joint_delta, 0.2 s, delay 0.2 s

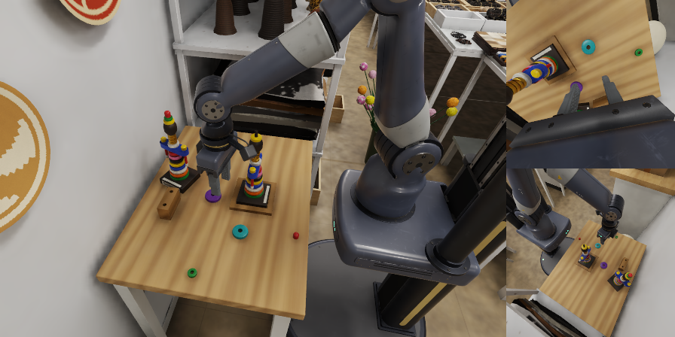R joints -15 30 92 0 58 25, 467 107 170, -1 0 -100, 17 99 -1, 45. Torso joints 471. Base. Camera 310 577 677, 12 -72 -68, -98 -19 2

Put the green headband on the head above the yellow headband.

R412617438504442586500 B500500500
